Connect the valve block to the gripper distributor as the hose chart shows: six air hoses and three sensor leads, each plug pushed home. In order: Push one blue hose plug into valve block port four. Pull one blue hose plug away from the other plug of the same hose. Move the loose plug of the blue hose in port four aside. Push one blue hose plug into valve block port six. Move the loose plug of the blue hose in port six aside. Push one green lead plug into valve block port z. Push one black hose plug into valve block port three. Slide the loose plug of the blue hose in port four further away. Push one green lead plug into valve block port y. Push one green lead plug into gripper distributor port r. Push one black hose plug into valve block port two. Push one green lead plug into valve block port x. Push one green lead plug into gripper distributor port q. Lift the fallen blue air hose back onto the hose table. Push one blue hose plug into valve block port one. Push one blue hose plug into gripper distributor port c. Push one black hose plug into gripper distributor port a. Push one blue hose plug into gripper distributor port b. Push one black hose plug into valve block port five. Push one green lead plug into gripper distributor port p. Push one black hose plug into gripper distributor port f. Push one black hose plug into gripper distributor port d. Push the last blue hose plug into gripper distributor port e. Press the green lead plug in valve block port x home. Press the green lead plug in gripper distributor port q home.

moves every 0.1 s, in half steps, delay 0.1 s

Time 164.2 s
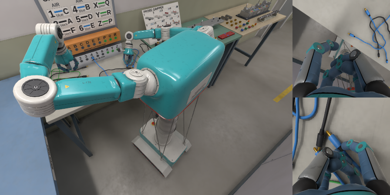C551 R463686488489586451519551584000t500516598i510500622m500484574r491500622e541627507 L403619394491598519459479589000t500484598i515500623m500516574r485500623e423578315

hold
Ri489500496r510500496
Rt500508487i486500491r514500491
hold
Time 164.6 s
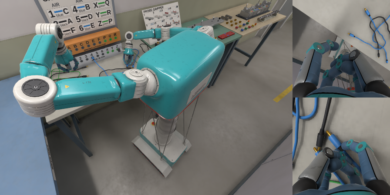C551 R463686488489586451519551584000t500516597i509500622m500485574r492500622e541627507 L403619394491598519459479589000t500484598i515500623m500516574r485500623e423578315

Ri487500492
Rr513500492
Ri488500493r512500493
Rt500508488
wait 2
R504496500i489500494
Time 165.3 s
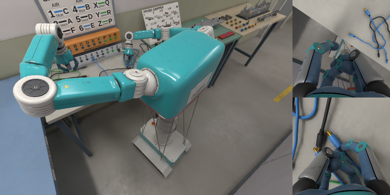C551 R463686488489586451519551584000t500516598i509500621m500485574r492500621e541628507 L403619394491598519459479589000t500484597i515500623m500516574r485500623e423578315

R504478500t500508487
R500452498
R500430498500502500500i488500493
R502422498500516500500
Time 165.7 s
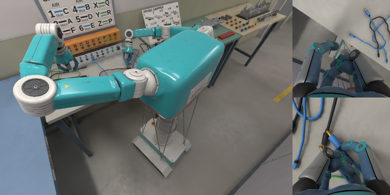C551 R463678488489586451520550584000t500516598i509500621m500485575r492500621e542623510 L403619394492598519459480589000t500484598i515500623m500516574r485500623e423578315

R504426498500530500500
R504442500498540500500
R504460498498546500500
R506472498498550502500
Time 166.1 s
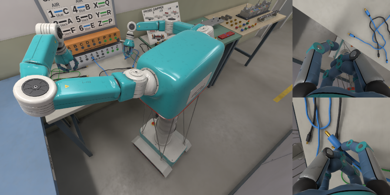C551 R463666488477586455539551577000t500516598i509500621m500485574r492500621e548618515 L403619394492598519459479589000t500484598i515500623m500516574r485500623e423578315

R506474498498550502500
R504476496496548502500
R502476496498546502500
R504480498498538502500
